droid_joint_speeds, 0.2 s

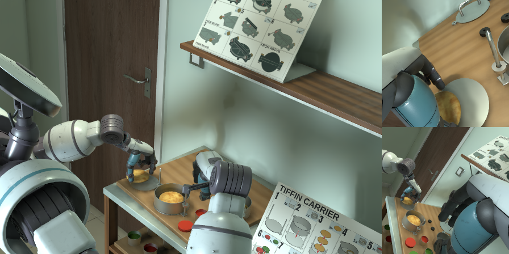R joints 41 60 23 131 108 -78 -13, 494 -290 1224, 22 36 -91, 47 77 42, 33, tips 22 31 153, 34 84 154, 9 85 154. L joints 52 46 -27 121 32 -85 41, 682 256 904, 2 0 -100, -100 -1 -2, 47, tips 21 -12 153, 22 -104 155, 8 -54 93. Torso joints 456. Base. Camera -379 -1217 2075, 58 66 -47, 77 -63 7

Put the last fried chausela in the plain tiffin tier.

[0.01, 0.01, -0.01, 0.01, 0.00, 0.01, 0.01, 0.72, 0.000, 0.000, 0.000, 0.000, 0.000, 0.000, 0.000, 0.000, 0.000, 0.02, 0.08, 0.09, 0.02, 0.13, -0.03, -0.04, 0.48, -0.001, 0.037, 0.000, 0.000, -0.035, 0.000, 0.000, 0.000, 0.000, 0.000, 0.000, 0.000, 0.00]
